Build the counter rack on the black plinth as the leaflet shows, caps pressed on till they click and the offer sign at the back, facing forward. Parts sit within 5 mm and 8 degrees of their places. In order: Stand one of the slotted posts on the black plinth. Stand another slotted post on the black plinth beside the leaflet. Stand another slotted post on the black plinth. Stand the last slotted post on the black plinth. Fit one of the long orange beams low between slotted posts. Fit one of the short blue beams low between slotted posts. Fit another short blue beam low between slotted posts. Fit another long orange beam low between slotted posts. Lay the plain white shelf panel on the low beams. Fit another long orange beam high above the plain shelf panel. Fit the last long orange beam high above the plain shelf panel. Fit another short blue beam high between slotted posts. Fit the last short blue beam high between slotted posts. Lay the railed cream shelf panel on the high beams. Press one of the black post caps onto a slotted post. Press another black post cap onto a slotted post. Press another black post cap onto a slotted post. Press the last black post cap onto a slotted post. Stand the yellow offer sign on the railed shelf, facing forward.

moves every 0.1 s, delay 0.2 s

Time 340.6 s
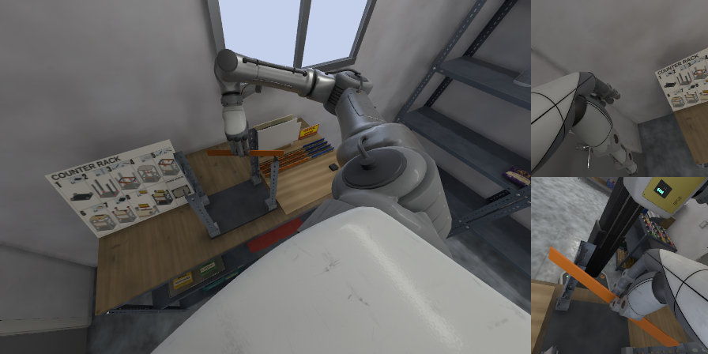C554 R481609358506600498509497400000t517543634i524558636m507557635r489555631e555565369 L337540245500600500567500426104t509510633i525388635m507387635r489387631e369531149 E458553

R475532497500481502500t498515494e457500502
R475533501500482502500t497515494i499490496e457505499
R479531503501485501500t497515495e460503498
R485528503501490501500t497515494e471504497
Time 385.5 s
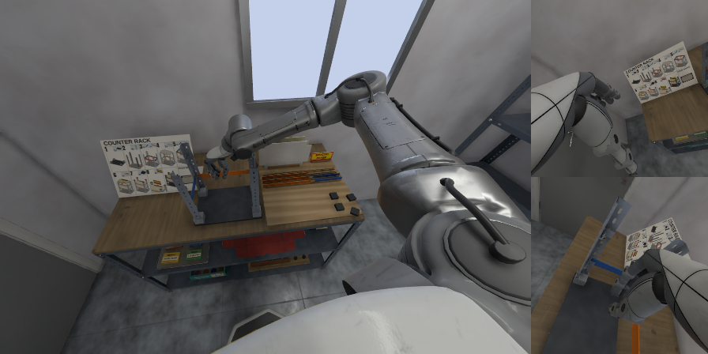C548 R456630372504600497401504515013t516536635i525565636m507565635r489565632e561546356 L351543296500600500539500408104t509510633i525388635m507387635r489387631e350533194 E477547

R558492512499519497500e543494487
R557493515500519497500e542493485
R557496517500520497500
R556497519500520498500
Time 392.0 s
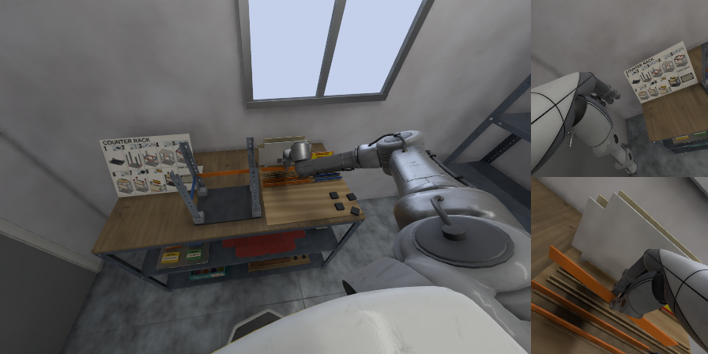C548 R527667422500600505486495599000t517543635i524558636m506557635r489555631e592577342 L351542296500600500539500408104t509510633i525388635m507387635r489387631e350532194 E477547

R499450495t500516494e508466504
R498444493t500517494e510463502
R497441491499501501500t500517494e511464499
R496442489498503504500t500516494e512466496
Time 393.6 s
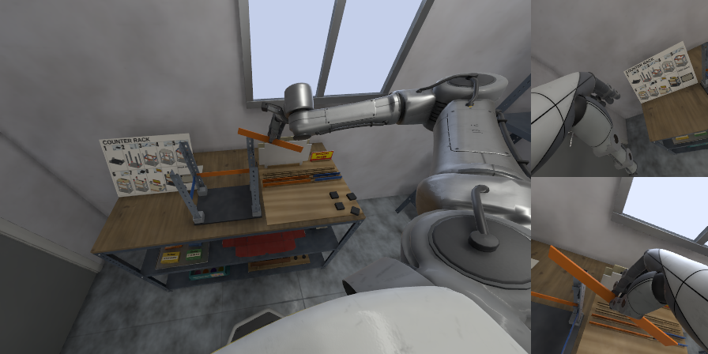C548 R502603395473596498502502600000t517543634i524558636m506557635r489555631e601543342 L351541296500600500539500408104t509510633i525388635m507387635r489387631e350533195 E477547

R454524473502493495500t499516494e454520520
R454527475502492493500t499516494e450522518
R455528476503491492500t499516494e448521515
R455529477504490491500t499516494e446520512
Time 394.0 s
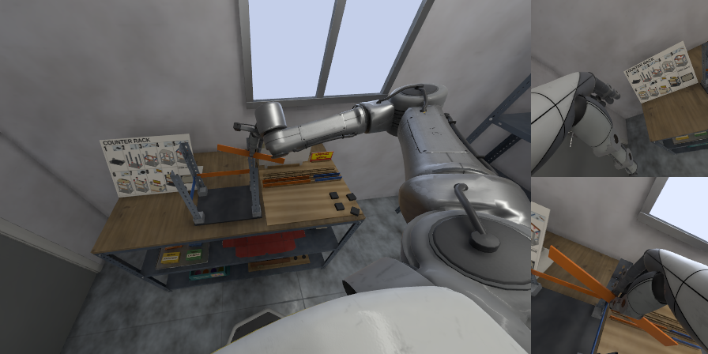C548 R483613384479598498494501600000t517543634i524558636m506557635r489555631e585551350 L351542296500600500539500408104t509510633i525388635m507387635r489387631e350533194 E477547

R457531478504490491500t499516494e445518509
R460532479503492492500t498516494
R465530482502494494500t498516494
R476527487502496497500t498516494
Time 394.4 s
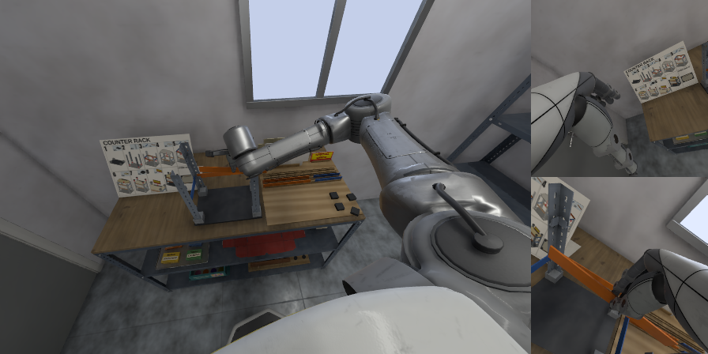C548 R465625375492600500481498598000t517543634i524558636m506557635r489555631e563559355 L351542296500600500539500408104t509510633i525388635m507387635r489387631e350533194 E477547

R486525492t498516494
R496527495t498516494e489518496
R500528496t498516494
R503523492t498516494
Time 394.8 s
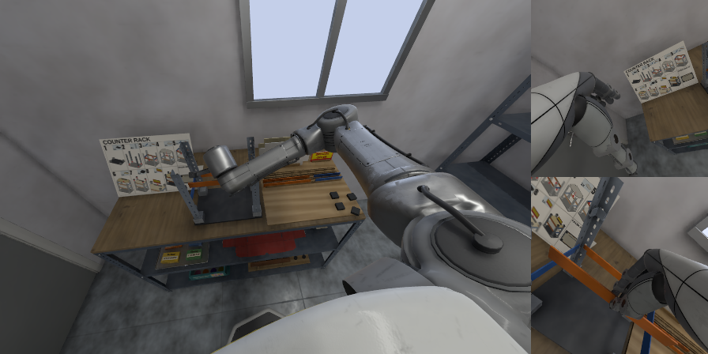C548 R455636370498600502475497597000t517543634i524558636m506557635r489555631e550567355 L351542296500600500539500408104t509510633i525388635m507387635r489387631e351533195 E477547

R503516487t498516494
R504508481t498516494
R505502478t498516494
R504499484t498516494
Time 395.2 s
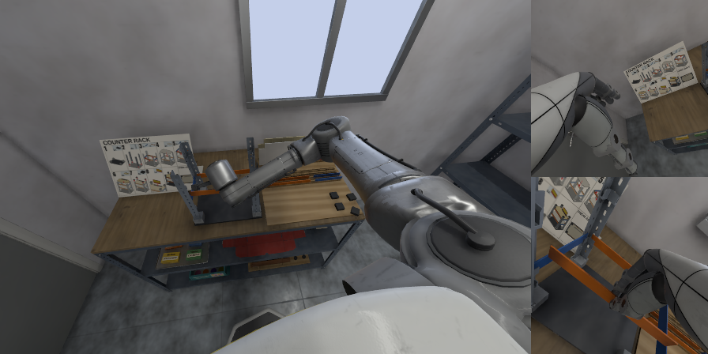C548 R454647366497600502475497597000t517543634i524558636m506557635r489555631e548574353 L351542296500600500539500408104t509510633i525388635m507387635r489387631e350533194 E477547

R503499494t498516494
Rt498516494i499491496
Rt497516494
Rt497516494i499491497
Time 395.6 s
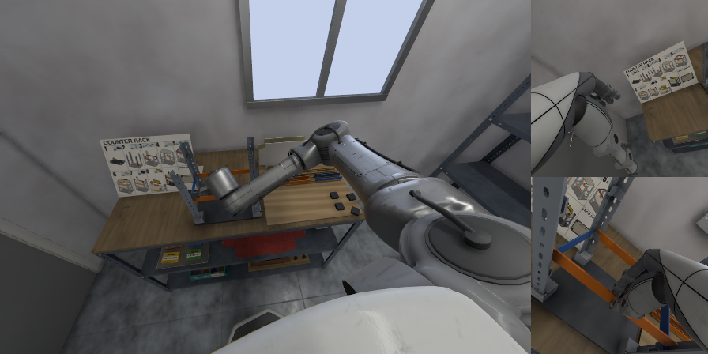C548 R455648361497600503475497597000t517543634i524558636m506557635r489555631e548577353 L351542296500600500539500408104t509510633i525388635m507387635r489387631e350533195 E477547

R501498499t497516494
R502499496499501499500t497516494
R503502492t497516494e494499500
R503503490499501498500t497516494
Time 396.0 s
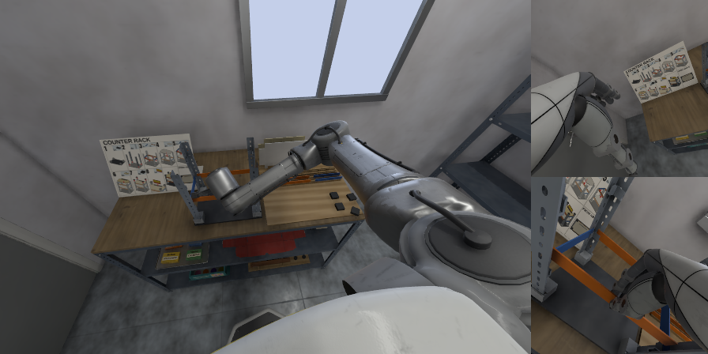C548 R455648361497600502475497597000t517543634i525558636m506557635r489555631e548577352 L351542296500600500539500408104t509510633i525388635m507387635r489387631e350533194 E477547

R502503490t497516494
R502504492t497516494
R502506496t497516494
R502507498t497516494i498491496
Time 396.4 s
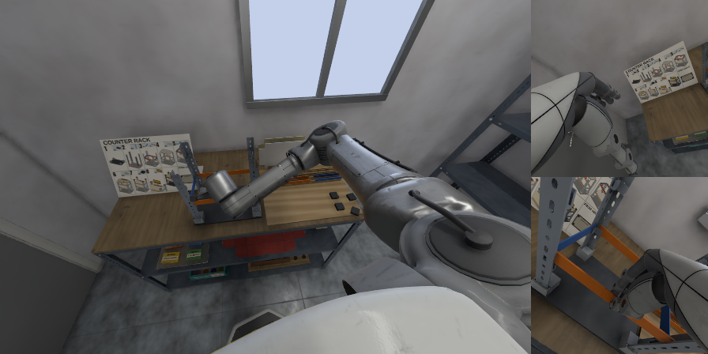C548 R455650357499600501476499597000t517543634i525558636m506557635r489555631e546577352 L351542296500600500539500408104t509510633i525388635m507387635r489387631e350533194 E477547

R502508500t497516494
R502508500t497516494
R501508501t497516494
R501506501t497516494
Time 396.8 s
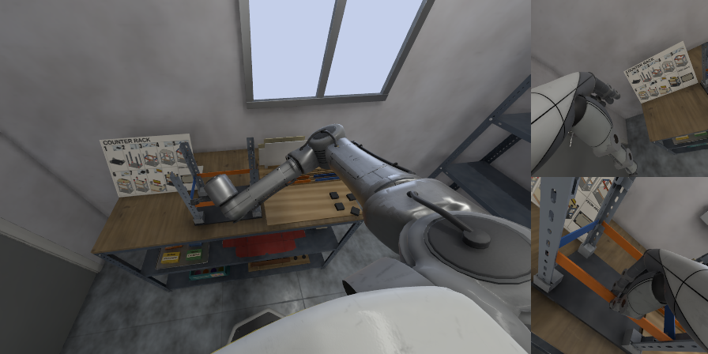C548 R456653357500600501476499597000t517543634i525558636m506557635r489555631e546579351 L351542296500600500539500408104t509510633i525388635m507387635r489387631e350533194 E477547

Rt497516494
Rt497516494
Rt497516494
Rt497516494
